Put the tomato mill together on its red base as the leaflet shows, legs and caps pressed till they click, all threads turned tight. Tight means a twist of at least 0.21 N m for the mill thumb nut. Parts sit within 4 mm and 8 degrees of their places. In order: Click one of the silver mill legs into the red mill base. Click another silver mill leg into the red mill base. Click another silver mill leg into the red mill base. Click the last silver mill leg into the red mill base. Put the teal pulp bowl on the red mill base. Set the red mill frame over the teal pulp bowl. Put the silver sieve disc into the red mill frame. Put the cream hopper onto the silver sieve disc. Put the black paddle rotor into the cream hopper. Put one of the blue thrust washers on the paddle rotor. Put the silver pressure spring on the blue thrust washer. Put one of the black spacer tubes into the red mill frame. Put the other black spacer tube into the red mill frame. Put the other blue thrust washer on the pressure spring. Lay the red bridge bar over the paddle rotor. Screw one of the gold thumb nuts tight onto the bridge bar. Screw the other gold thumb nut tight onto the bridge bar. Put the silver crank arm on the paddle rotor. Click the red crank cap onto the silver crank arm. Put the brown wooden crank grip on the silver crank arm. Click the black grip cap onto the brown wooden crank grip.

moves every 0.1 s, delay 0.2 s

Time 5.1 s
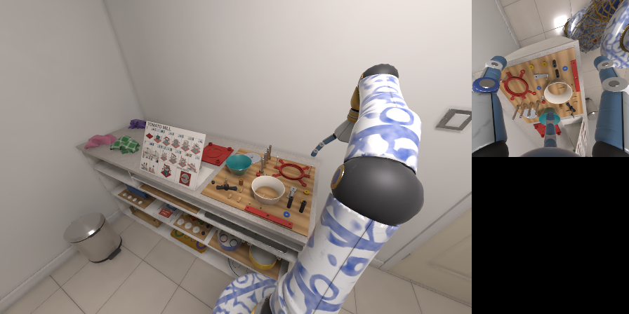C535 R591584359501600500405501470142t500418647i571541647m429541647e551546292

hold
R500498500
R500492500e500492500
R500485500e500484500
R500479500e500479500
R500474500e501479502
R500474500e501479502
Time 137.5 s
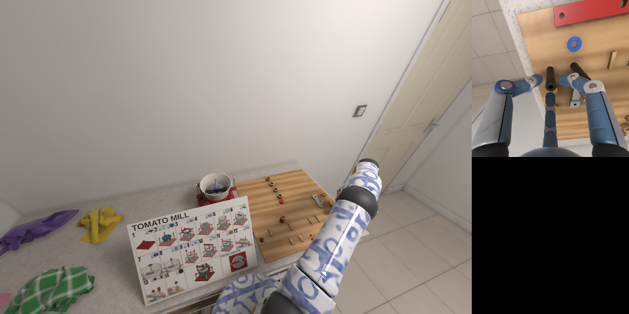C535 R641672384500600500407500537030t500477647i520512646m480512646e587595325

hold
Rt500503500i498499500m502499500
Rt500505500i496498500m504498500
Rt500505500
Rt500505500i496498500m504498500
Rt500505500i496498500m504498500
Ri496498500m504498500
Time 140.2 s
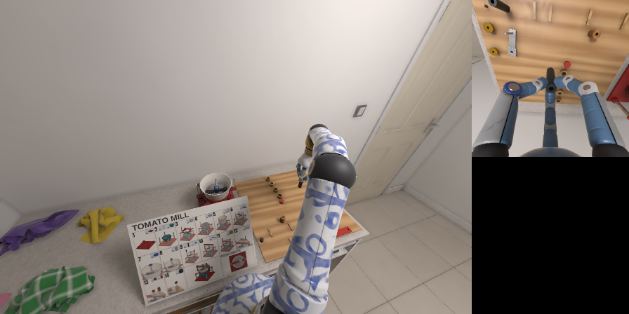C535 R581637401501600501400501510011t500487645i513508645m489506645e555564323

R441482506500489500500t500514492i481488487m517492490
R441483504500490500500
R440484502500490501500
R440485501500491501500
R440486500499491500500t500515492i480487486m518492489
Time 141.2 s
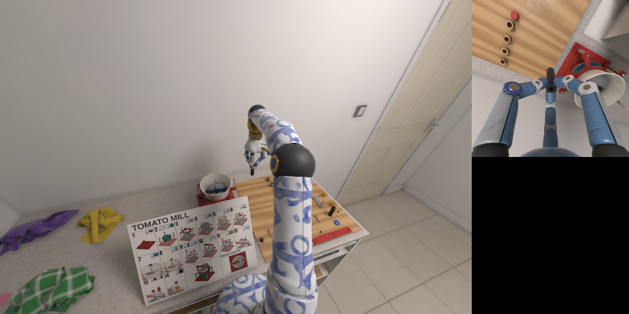C535 R518620404500600500403500475011t500488645i513507645m489507645e531560324

R468495498500498501500
R483497498
hold
hold
hold
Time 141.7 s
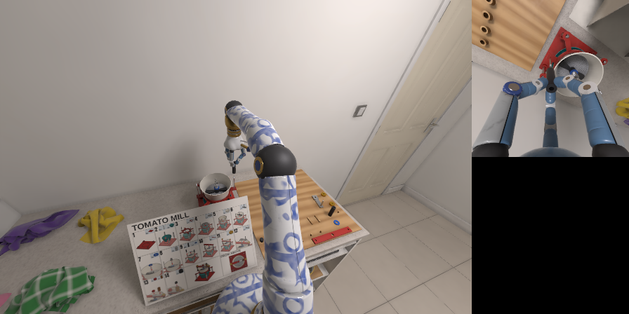C535 R500617403500600500404500471011t500488645i513507645m489507645e525561325

R502506500499499501500
R504512500
R504513500
R501511500
R500508499
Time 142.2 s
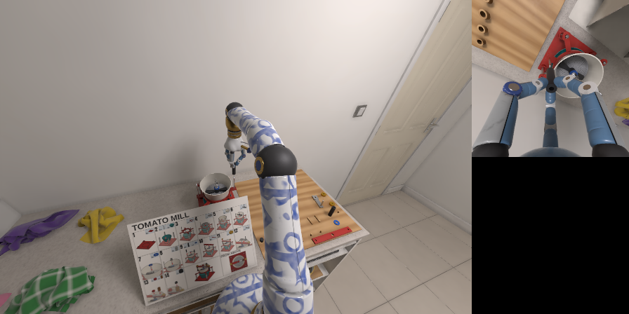C535 R501620403499600499405499470011t500488645i513507645m489507645e526561325

R500507500
hold
hold
hold
R500510499t501512493i482489488m514493492
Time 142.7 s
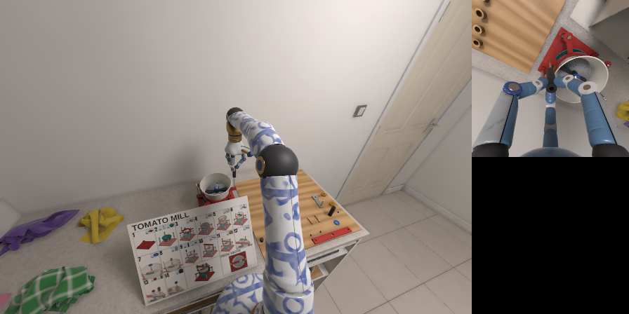C535 R501624403499600499405499470011t500488645i513507645m489507645e527561326

R500522499t501511495i484490490m512494494
R500528500t501510495i485491491m511495494
R500528500t501509496m511496495
R500528500i487492492m510497495
R500527499t501508496i488493493m508497496
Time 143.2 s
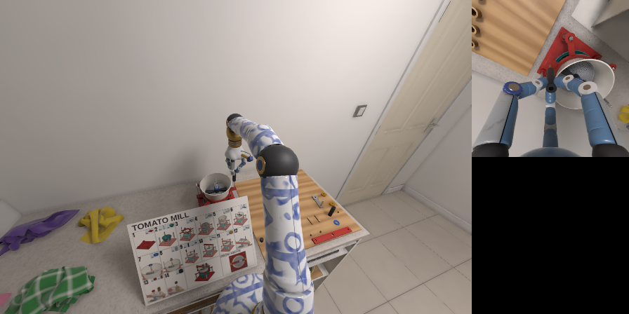C535 R501633403499600499405499470011t500487646i513507646m489507645e527562326

R500521499t501507497i489493494m507497497
R500513500t501506497i490494494m506498497
R500506500t501506497
Rt501506497
Rt501506497i491494495m506498498
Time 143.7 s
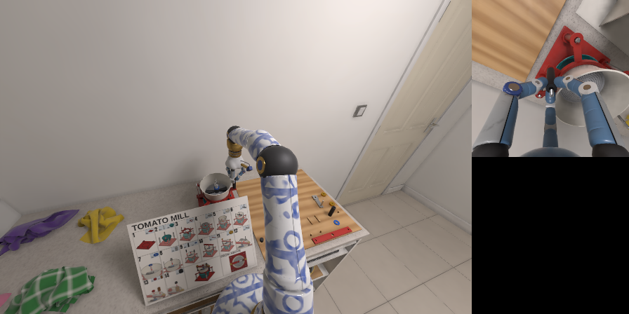C535 R501644403499600499405499470012t500487646i513508646m488507645e527563328

Rt501507497i489493494m507497497
Rt501507496i488492493m508497496
R500501500
Rt501507497i489493494m507497497
R500501500t501508496i487492492m509497496
Rt501510495i485491491m511495494
Rt501509495
Rt501509496m511496495
Rt501507497i489493494m508497496
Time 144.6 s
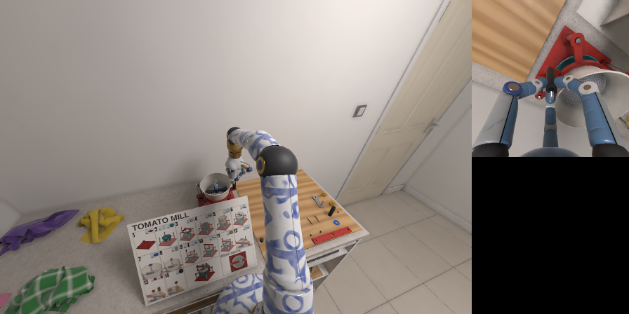C535 R501644403499600499405499470012t500487646i513508645m488507645e527563328

R500500500t500502499i496498498m503499499
Rt500499500i501500500m499500500
R500500500t500499500i501501500m499501500
R500499500t500498500i501501500m498501500
R500496500i501501500
R500491500t500498500
R500483500t500498500
R500476500t500497500i501500500m498501500
R500474500m498501501
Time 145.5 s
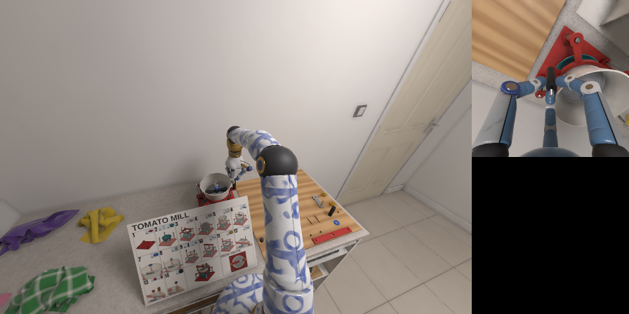C535 R501642403499600499405499470018t500484646i516510646m486508645e527562327

R500477500t500498501i501500501m498501501
R500486500499500500500m498501501
hold
R500500501
hold
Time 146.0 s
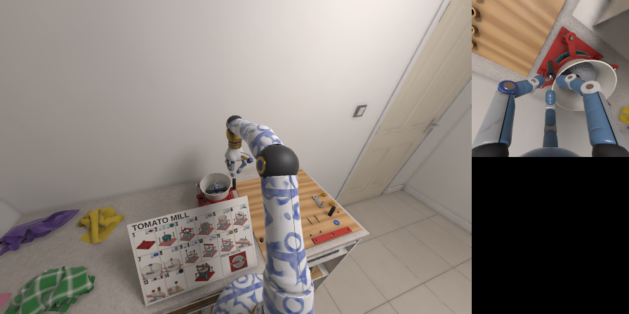C535 R501631403499600499405499470022t500481647i517510647m484510646e527562326

R502500500t500497500i502501500m498501500
R513500497500501500500t500496500i504502500m497502500
R527501495500503500500i503502500
R542503492500505500500m498501500
R553507491500506500500
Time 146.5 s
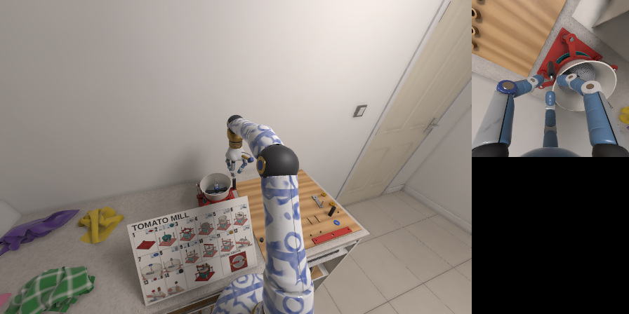C535 R505631403499600499404499471028t500477647i519511647m481511646e529560324

R559509489500508499500
R562510488500509499500
R562511488500510499500
R562512489500511500500
R561513490500512500500
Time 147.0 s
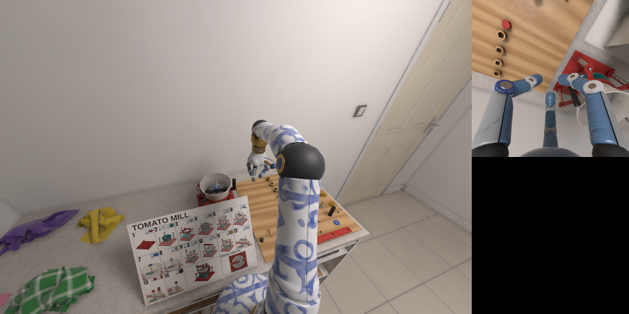C535 R534636397499600499401499484030t500477647i520512647m480512646e540555317

R561514489500512499500
R560515489500512499500
R561516489500512499500
R561518489500512499500
R560519489500511499500
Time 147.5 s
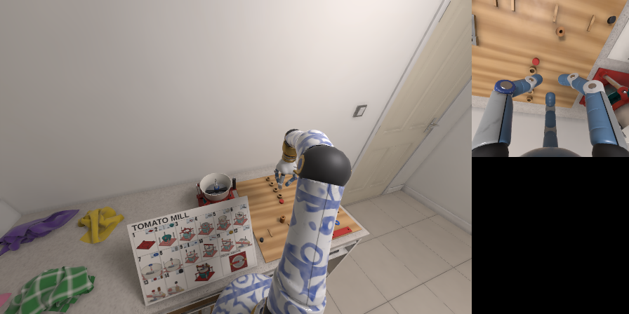C535 R567643391499600500400499506030t500477647i520512647m480512646e551557316

R559520490501511499500
R559521490501511500500
R559522489500510500500
R558523490500509499500
R556523490501508499500
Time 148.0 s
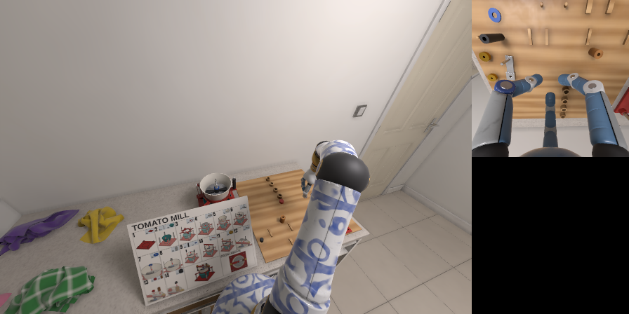C535 R599654385499600500403499526030t500477647i520512647m480512646e564564318

R553522491501506499500
R543518492501505499500
R531513494500503499500
R516506497
hold
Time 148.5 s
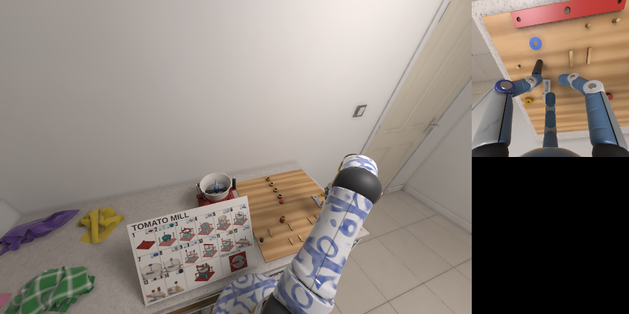C535 R625665381499600500407500537031t500477647i520512647m480512646e577576321

hold
hold
hold
hold
R502506500501501500500
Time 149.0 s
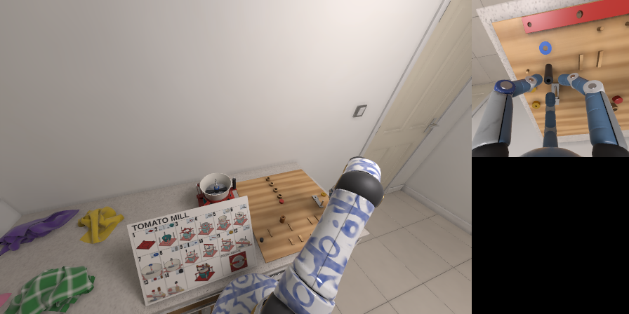C535 R628666380500600500407500537031t500477647i520512647m480512646e578577321

R503512500
R502512500
R501509500
hold
hold
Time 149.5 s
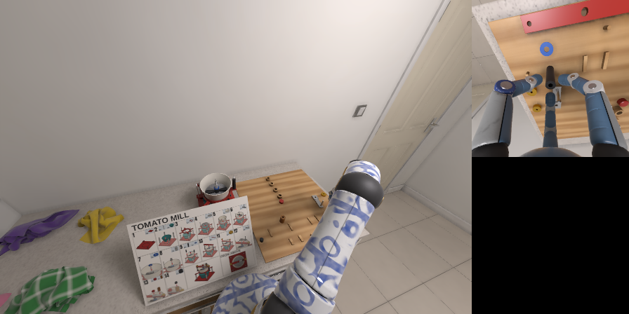C535 R629670380500600501407500538031t500477647i520512647m480512646e579579321

hold
Rt500503500i497498500m502499500
Rt500505500i495497500m504498500
Rt500505500
Rt500505500i495497500m504498500
Rt500505500m504497500
Ri497498500m504497500
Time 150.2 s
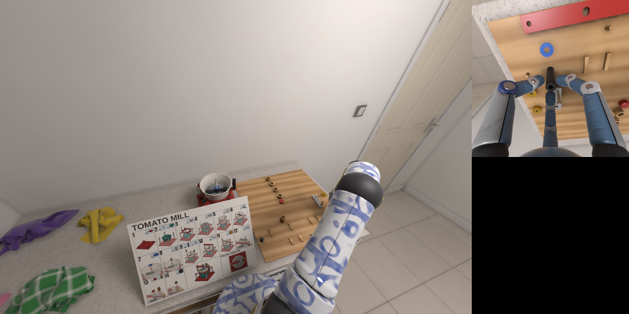C535 R629671380500600501407500538021t500482647i516509647m483510646e579579321

Rt500505498i493496497m506496498
Rt500512493i484490490m514492491
R500499500t500515491i480488487m518490488
R500494500t500511494i484491490m514492491
R499486500
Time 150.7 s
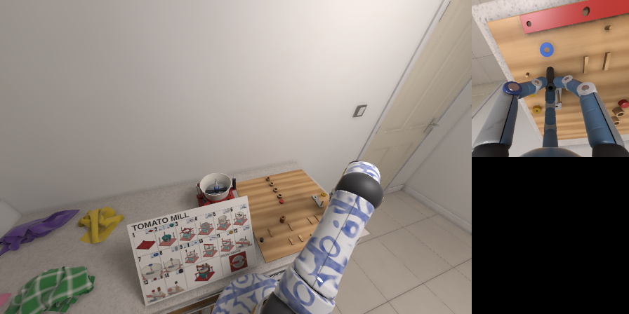C535 R629671380500600501407500538012t500487646i512507646m487507646e579579321

R492479500t500512494i482489489m515492491
R483474501i482489488m516492490
R466473502499501500500
R451474503499502500500
R442475503499503501500m516493491
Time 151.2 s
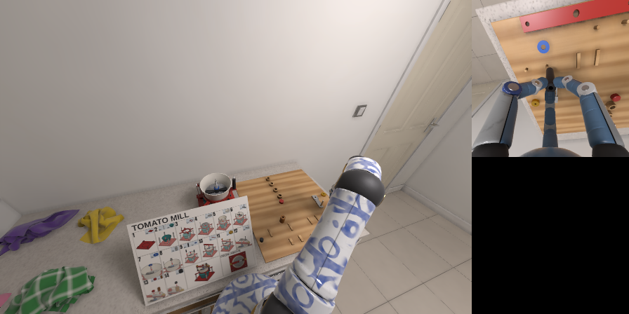C535 R624661380500600501408500538011t500487645i512507646m488506645e573571319

R438476502499503501500
R437477502499503501500
R436477503499503500500
R436478503499504501500
R436479503499504501500
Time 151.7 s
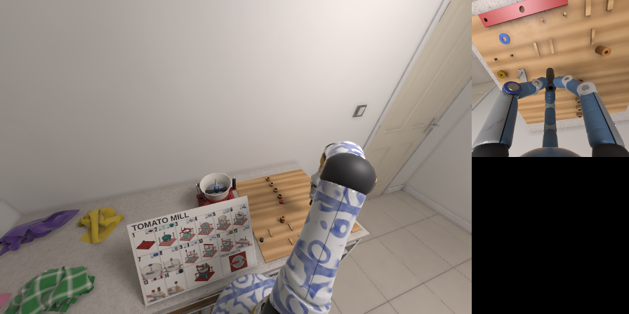C535 R593649382500600501410500543011t500487646i512507646m488506645e555556313

R436480503499504501500
R435480503499504501500
R435481503499505501500
R436482503499505500500
R436483503499504500500
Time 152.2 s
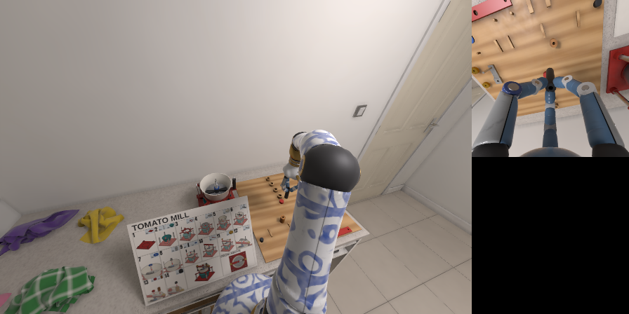C535 R559638384500600500413500550011t500487646i512507646m488506645e541549307

R436483503499504501500
R436483503500505501500
R436484503500505501500
R436484503500504501500
R435485503499504501500
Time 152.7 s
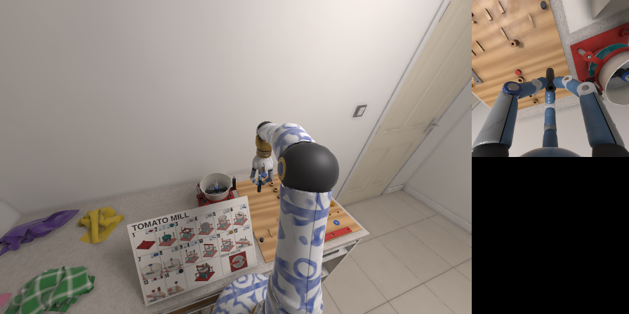C535 R524628386501600500418500558011t500487646i512507646m488506645e531548306

R435487504499504501500
R435489504500504501500
R435490504500504500500i482488488m516494492
R435490503500504500500
R436491504500503501500
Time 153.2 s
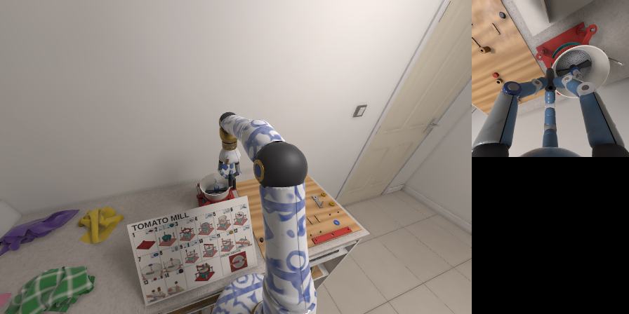C535 R490621387500600500423500564011t500487646i512507646m488507645e519553313

R440492504500502501500
R452494503500502501500
R465495502
R482497501i482489489m515494492
hold
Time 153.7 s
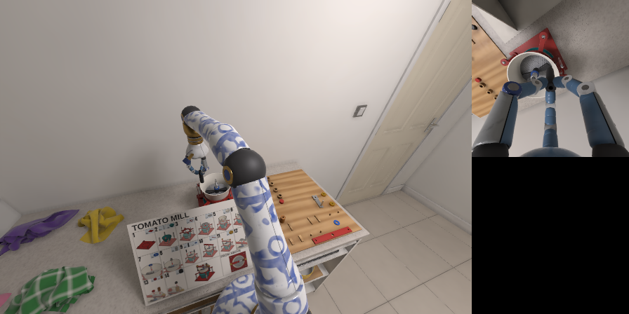C535 R460617389500600499426501568011t500487646i512506646m488507645e504564322

hold
hold
R500507501501500502500t500511495i483490489m514493492
R499514502502500503500t500509496i485492491m511494494
R500514501501500503500t500508496i487493492m509495495
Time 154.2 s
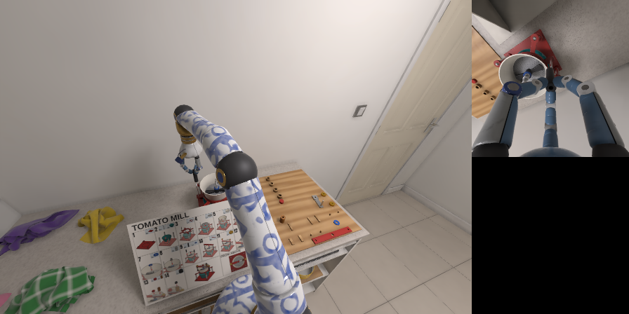C535 R456617389500600500426500568011t500487645i513506646m488508645e504564323

R500510500i485492491m510495494
R500505500t500509495m511495494
hold
Rt500507497i487493493m509496496
Rt501508496i486492492m510495495
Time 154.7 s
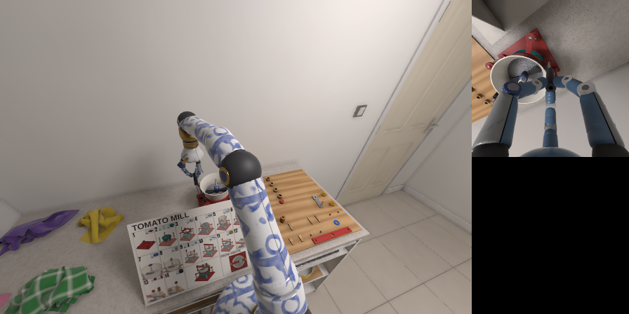C535 R456623390496600501426497568012t500487646i512507646m488507645e505563322

R500502500
R500511500t501507497i488494493m508497496e503501503
R500521500t501505498i490495494m506497497
R501527500i491495495m505498498
R501529500
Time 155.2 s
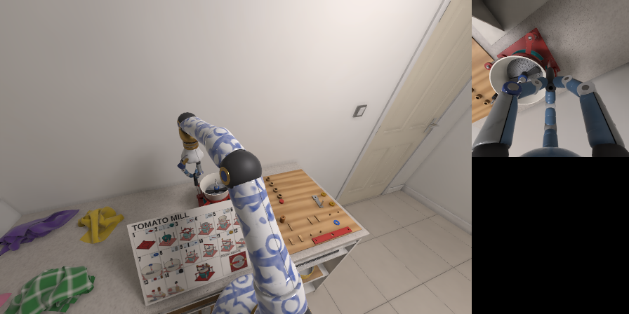C535 R456626390496600501427497568012t500486646i512507646m487508646e506563323

R501529500i490495495m507497497
R500527500
R500521500500500499500
R501514500
Rt500503499i493496497m503499499
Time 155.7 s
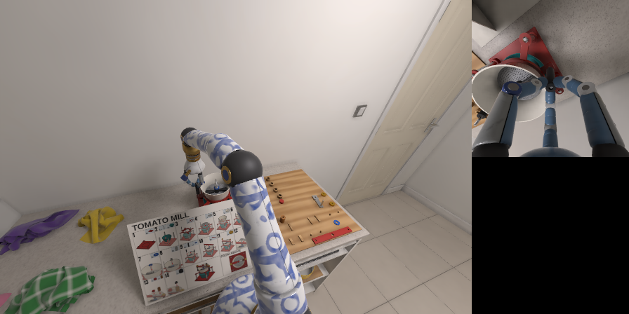C535 R456641390497600501426497568013t500486646i512507646m487507646e506565324

R501501500m502499499
Ri493496496m503499499
Ri492496496
Rt500502499i494497497m502499499
Rt500501500i498499500m501499500
Rt500499500i501500500m499500500
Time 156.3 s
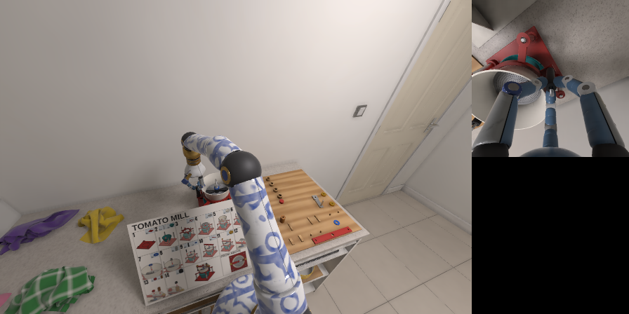C535 R456643390497600501426497568013t500486646i513507647m487508646e506565325

Rt500499500i501501500m499501500
R500499500t500498500i501501500m498501500
R500496500t500497500i502501500m497501500
R501492500t500496500i502501499m496501500
R501484500m498501500
R500477500t500498500i501501500
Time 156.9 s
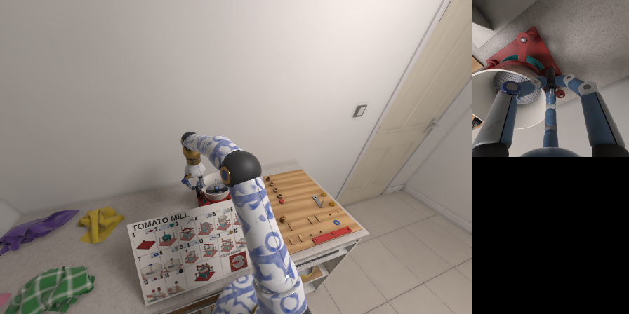C535 R456642390497600501426498568019t500483646i516509647m485509646e506564324

R500476500
R500479500
R500487500m499500500
Rm499500501
hold
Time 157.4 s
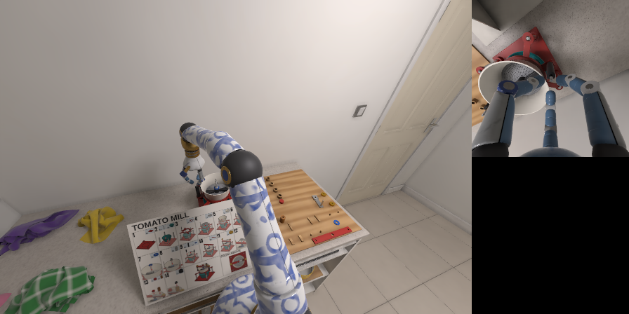C535 R456632390497600501426497568023t500481646i517510647m484510646e506563323

hold
R512498499t500494500i505503500m495502500
R527497497t500491501i507504500m493504500
R543496494500499500500
R553497493t500497500
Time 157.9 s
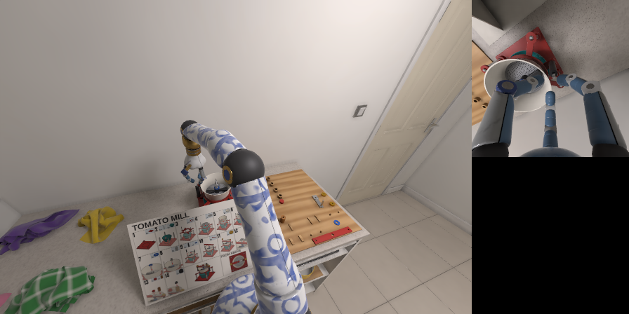C535 R462631389497600501426497568032t500475646i521512647m479512647e509561321

R558502493500498500500
R560508493
R560513493500498499500
R560516493
R560517493500498499500
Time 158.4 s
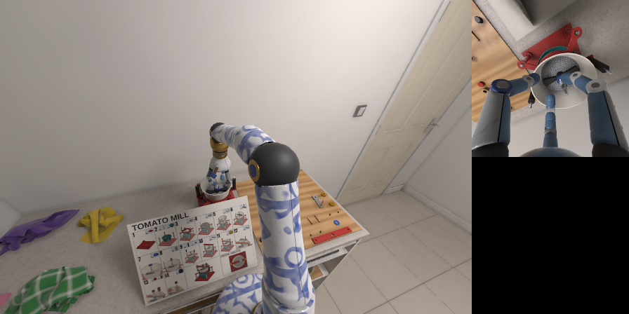C535 R492633386497600501424497565039t500473647i524514647m476514647e523551311

R560518493
R559518493499498499500
R559517493
R560517494500498499500
R560517494500498499500
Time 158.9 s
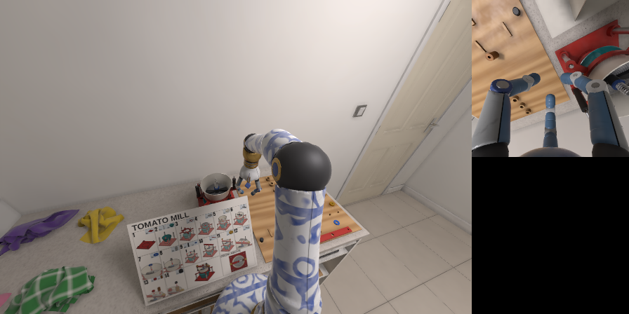C535 R524643382497600500422498563039t500473647i524514647m476514647e533548306

R559518493500498499500
R559518493500498499500
R559517493500498499500
R559517494500498499500
R559518494501498499500
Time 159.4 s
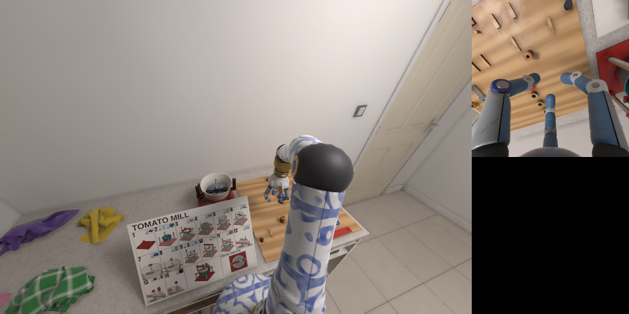C535 R556652378498600500420498560039t500473647i524514647m476514647e543550308

R560519494501498499500
R559519493500498499500
R559519494500498499500
R559520494
R559521494501499499500e534520506
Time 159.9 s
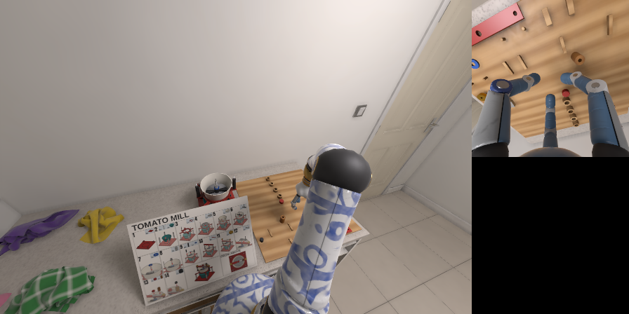C535 R588662374498600500417499556039t500473647i524514647m476514647e557557313

R558521494501498499500
R558521494
R556521494501499499500
R553520494
R543516495
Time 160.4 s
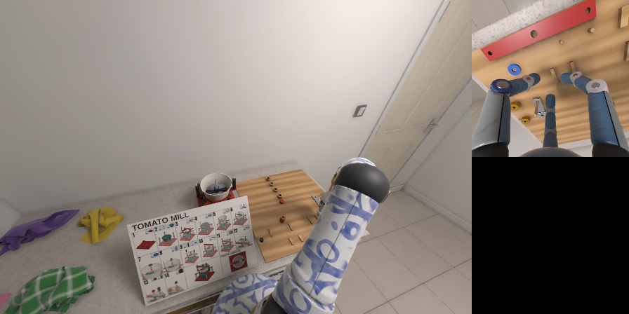C535 R618674371498600500416499554039t500473647i524514647m476514647e575570316

R531511498
R515506499
R505502500
hold
R499499501500500499500
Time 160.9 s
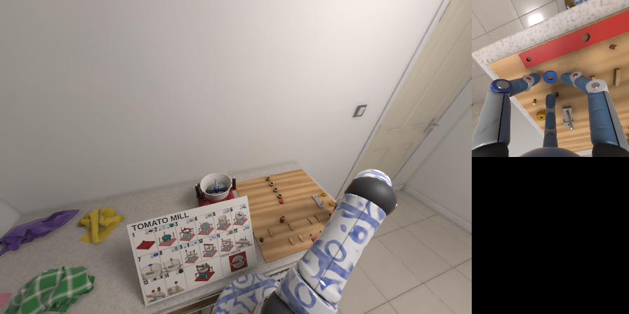C535 R632679369499600500416499554039t500473647i524514647m476514647e583578317

R499501500t500502500i498499500m502498500
R499506499500499499500t500505499i493496498m506496498
R498512499t500502500i498499500m502499500
R499513499500500499500
R499510499
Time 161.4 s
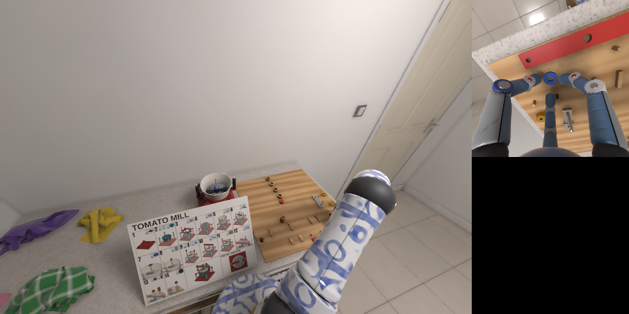C535 R632682369500600500415500553031t500476646i520511646m479512646e583579317

R500505500
Rt500499500
Ri501501500
hold
Rt500502500i498499500m502498500
Rt500506500i496498500m504497500
Rt500504500
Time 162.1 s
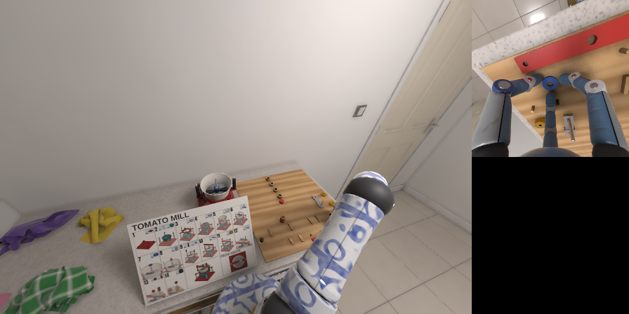C535 R632684369501600500415501553033t500475646i522512646m479513647e583580318

Rt500504500i496498500m504497500
Rt500504500i496498500m504498500
Ri496498500m504498500
Rt500501500i498499499m502499499
Rt500503498i494497497m506497497
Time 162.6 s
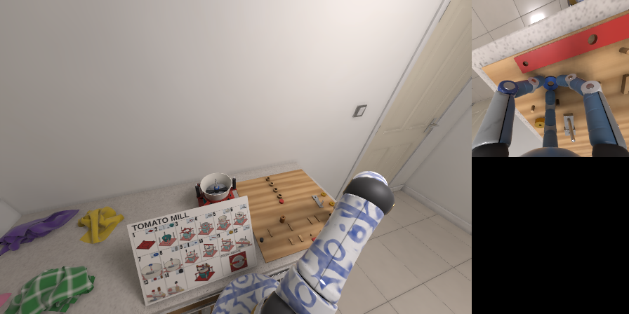C535 R632684369501600500415501553020t500482646i516509647m484509647e583579318

Rt500504498m507496497
Ri494497498
Rt500503499
R500501499
hold
R500499500
R499495500
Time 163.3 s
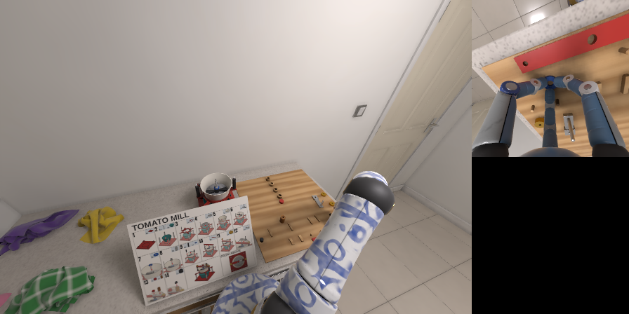C535 R632684369501600500415501553013t500486644i514507645m487506645e583579318

R496489500
R484481502
R472474505
R457472508
R447473509
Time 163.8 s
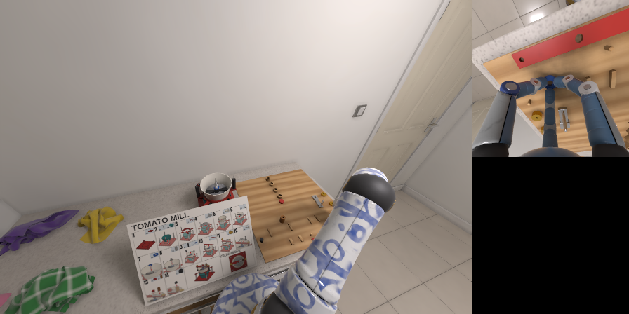C535 R626677370501600500415501553013t500485645i513507645m487506645e578573316

R442474510
R441474510
R441475510
R440476510
R440476510
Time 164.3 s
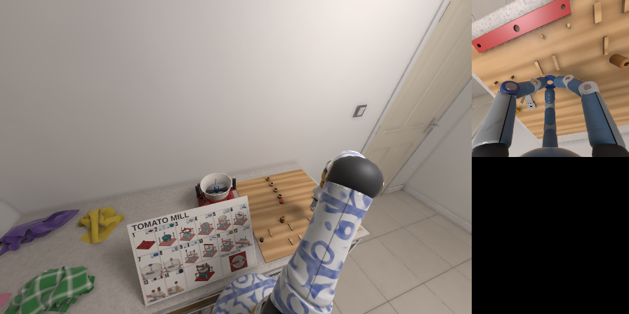C535 R596663375502600501415501553013t500485645i513507645m487506645e560559313

R440477510499500501500
R440478510
R440479511
R440480511499500501500
R440480510
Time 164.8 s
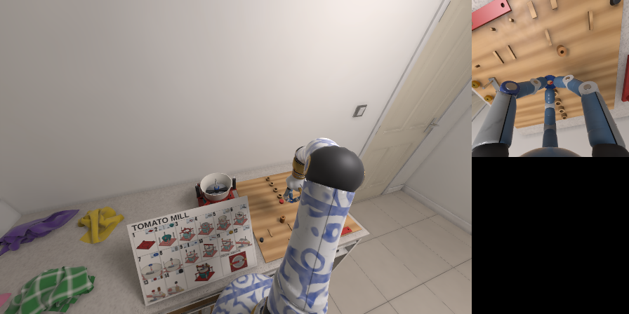C535 R564651381501600501416501554013t500485645i513507645m487506645e546552309

R440481510
R440482511i496498498
R440482511
R440483511
R440483510
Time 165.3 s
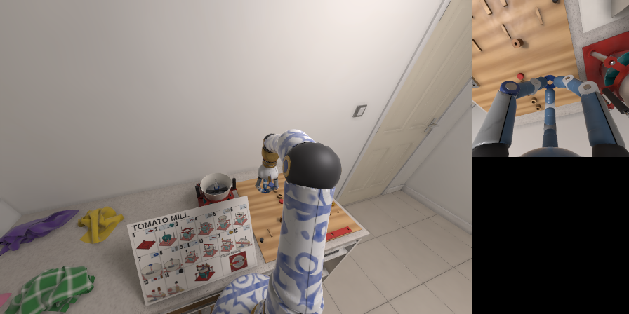C535 R532641387501600500416501554013t500485645i513507645m487506645e535550309

R439483511
R439483511
R440484511499500501500
R441487511
R444492510
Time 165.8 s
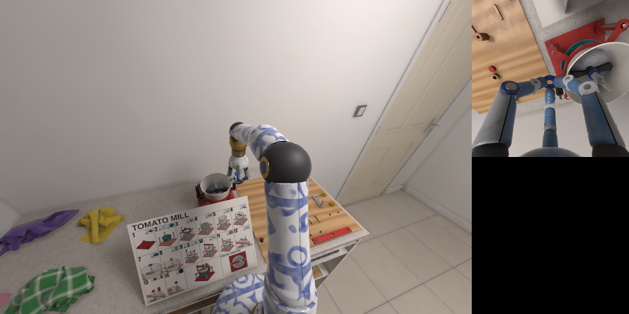C535 R500632392501600500416501554013t500485645i513507645m488506645e525554316

R455496508
R467498506
R483500503
R495500501501500501500
R500500500
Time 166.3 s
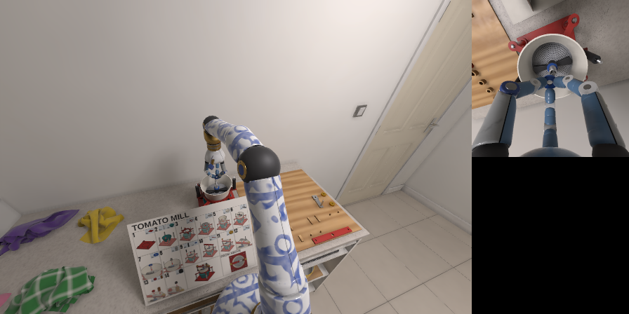C535 R478629396501600500416501554013t500485645i513507645m488506645e515561323

hold
R500501500
R500505501
R499509501501500500500
R499510501
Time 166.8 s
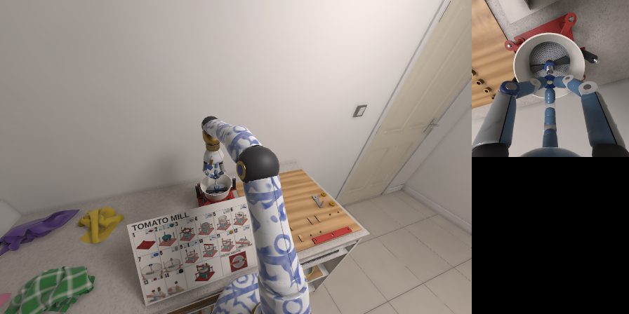C535 R478630396500600500416500554013t500485645i513507645m488506645e515561323

R500509500
R500509499
R500508500
R500508500
R500508500
